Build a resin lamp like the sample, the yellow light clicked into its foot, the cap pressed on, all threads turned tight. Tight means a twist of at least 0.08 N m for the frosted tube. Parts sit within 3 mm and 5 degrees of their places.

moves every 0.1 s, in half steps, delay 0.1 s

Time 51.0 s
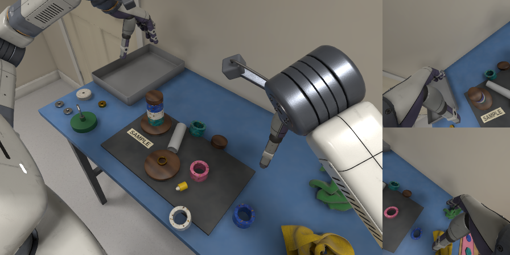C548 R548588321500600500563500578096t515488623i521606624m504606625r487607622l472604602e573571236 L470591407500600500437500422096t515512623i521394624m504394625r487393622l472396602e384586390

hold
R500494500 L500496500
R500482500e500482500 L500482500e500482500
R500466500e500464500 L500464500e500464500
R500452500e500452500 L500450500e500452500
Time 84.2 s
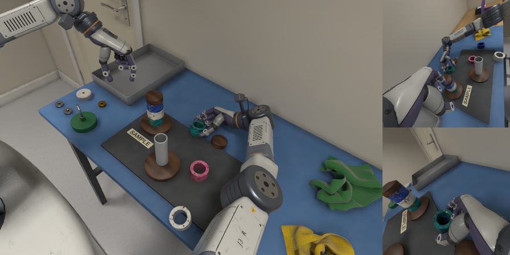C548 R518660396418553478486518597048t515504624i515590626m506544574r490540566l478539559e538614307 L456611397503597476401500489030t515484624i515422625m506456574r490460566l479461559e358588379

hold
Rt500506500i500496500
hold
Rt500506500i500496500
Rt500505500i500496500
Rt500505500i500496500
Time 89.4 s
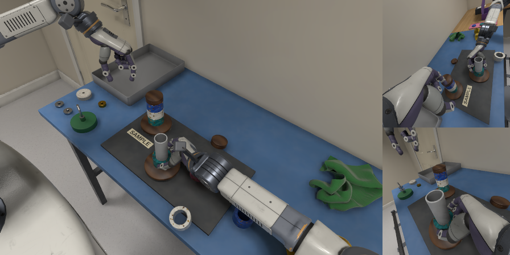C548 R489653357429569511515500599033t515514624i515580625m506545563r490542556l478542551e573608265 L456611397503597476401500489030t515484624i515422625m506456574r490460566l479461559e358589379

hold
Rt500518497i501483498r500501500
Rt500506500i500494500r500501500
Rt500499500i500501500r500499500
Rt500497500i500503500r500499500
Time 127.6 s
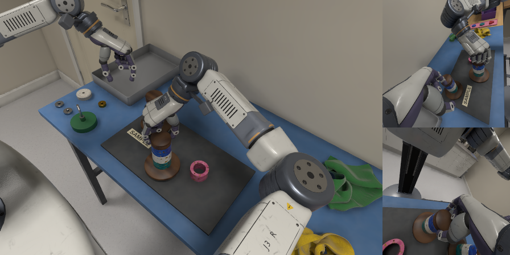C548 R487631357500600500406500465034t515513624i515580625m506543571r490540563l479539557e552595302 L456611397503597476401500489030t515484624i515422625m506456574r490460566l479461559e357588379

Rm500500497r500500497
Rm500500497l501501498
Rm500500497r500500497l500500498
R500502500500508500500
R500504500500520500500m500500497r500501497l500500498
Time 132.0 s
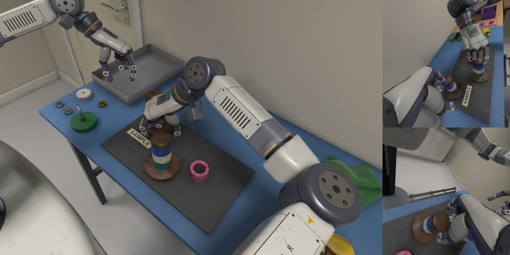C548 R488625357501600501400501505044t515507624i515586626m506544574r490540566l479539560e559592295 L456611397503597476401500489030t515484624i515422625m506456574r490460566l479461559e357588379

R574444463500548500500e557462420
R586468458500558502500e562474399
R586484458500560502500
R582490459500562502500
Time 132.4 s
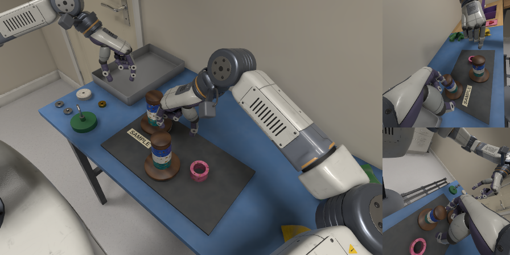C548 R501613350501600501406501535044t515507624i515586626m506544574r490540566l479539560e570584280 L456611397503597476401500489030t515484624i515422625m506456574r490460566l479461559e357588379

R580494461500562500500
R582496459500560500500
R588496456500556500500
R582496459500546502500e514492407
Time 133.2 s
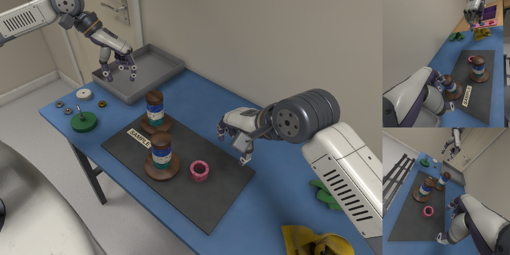C548 R531611335500600501450499586044t515507624i515586626m506544574r490540566l479539560e580581243 L456611397503597476401500489030t515484624i515422625m506456574r490460566l479461559e357588379

hold
R502500498
hold
hold
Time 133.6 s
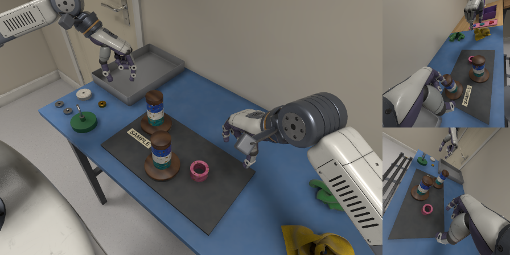C548 R534611334499600500453499588044t515507624i515586626m506544574r490540566l479539560e580582241 L456611397503597476401500489030t515484624i515422625m506456574r490460566l479461559e357588379

hold
hold
hold
hold
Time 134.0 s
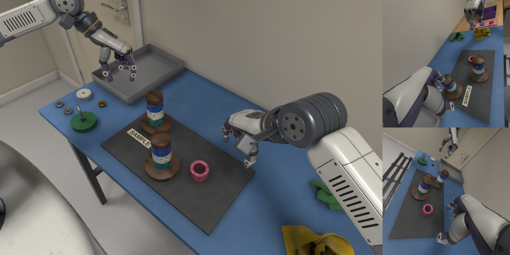C548 R533611334500600500453499588044t515507624i515586626m506544574r490540566l479539560e580582241 L456611397503597476401500489030t515484624i515422625m506456574r490460566l479461559e357588379

hold
hold
hold
hold
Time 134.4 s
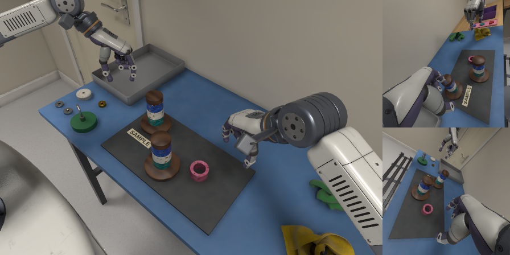C548 R533611334500600500453499588044t515507624i515586626m506544574r490540566l479539560e580582241 L456611397503597476401500489030t515484624i515422625m506456574r490460566l479461559e357588379

done
